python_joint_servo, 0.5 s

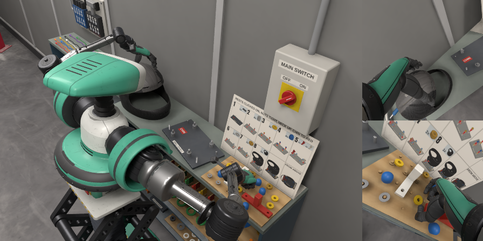R joints 66 81 -87 120 36 -44 61, 458 -299 25, 0 0 -100, 100 4 0, 22, tips 17 21 106, 17 72 107, 6 44 74, -10 40 66, -21 39 60. L joints 93 91 -65 115 89 -73 15, 464 379 311, -1 1 -100, -99 16 1, 96, tips 15 12 123, 21 -106 124, 4 -106 125, -13 -107 122, -28 -104 102. Torso joints 233. Base. Camera -300 -809 1095, 50 60 -62, 76 -65 0
right.servo_j([1.151, 1.406, -1.518, 2.097, 0.626, -0.771, 1.062])
right.gripper.move(0.022)
right.move_thumb(0.017, 0.021, 0.106)
right.move_index(0.017, 0.072, 0.107)
right.move_middle(0.006, 0.044, 0.074)
right.move_ring(-0.010, 0.040, 0.066)
right.move_little(-0.021, 0.039, 0.060)
left.servo_j([1.618, 1.592, -1.130, 2.002, 1.552, -1.272, 0.270])
left.gripper.move(0.096)
left.move_thumb(0.015, 0.012, 0.123)
left.move_index(0.021, -0.106, 0.124)
left.move_middle(0.004, -0.106, 0.125)
left.move_ring(-0.013, -0.107, 0.122)
left.move_little(-0.028, -0.104, 0.102)
torso.move(0.233)
base.move(0.000, 0.000, 0.000)

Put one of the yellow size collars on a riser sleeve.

right.servo_j([1.132, 1.387, -1.525, 2.077, 0.595, -0.763, 1.089])
right.move_index(0.016, 0.072, 0.108)
